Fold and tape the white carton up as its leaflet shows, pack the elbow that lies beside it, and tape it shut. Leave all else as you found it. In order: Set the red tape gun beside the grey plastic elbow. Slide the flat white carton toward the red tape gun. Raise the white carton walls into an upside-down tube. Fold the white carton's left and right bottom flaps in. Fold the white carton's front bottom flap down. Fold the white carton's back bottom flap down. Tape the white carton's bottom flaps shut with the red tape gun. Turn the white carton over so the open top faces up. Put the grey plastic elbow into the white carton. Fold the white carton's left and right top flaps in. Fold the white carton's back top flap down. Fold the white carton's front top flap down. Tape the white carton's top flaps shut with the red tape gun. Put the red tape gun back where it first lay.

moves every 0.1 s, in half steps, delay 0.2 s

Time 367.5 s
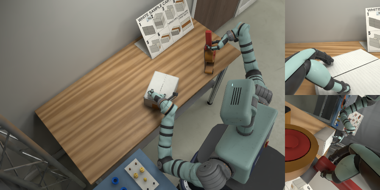C560 R595804509419547534461499408016t517522605i522551606m503550605e658825465 L515826440521574564591509460065t518497606i517419606m505420605e521836338

R530454487507492519500
R518458489509492520500e496500501
R501460492507494517500e481502505
R473464494502498510500t499528489i495481492m501492497
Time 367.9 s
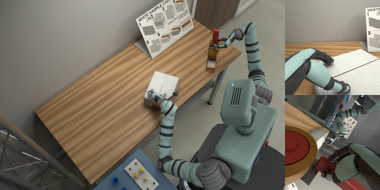C560 R601795506411533531467500406016t515522605i522551606m503551605e662825464 L515826440521574564591509460065t518497606i517419606m505419605e521836338

R446468496
R425472499500502502500
R413474499498502502500
R407474498498502502500
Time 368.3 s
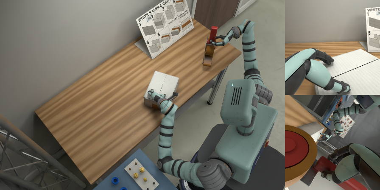C560 R593788506408526530469499405016t515522605i524550606m504552606e656824466 L515826440521574564591509460065t518497606i517419606m505419605e521836338

R407474500498504500500e419494516
R407474500498504500500i493481491
R407474500498504502500
R407474500498504502500
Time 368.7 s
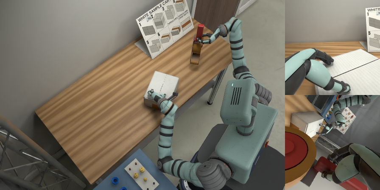C560 R573783506409526531467497406016t514522605i523550606m505552606e640823470 L515826440521574564591509460065t518497606i517419606m505420605e521836338

R407476498498504502500t502528489i504482493
R407476500498504502500e418478495
R413476499498504502500
R446484496t499528489i498481491
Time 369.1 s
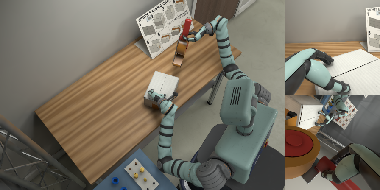C560 R552779506409526532465494406016t515522605i517551606m504550605e624819472 L515826440521574564591509460065t518497606i517419606m505420605e521836338

R484492498
hold
R502496498
hold
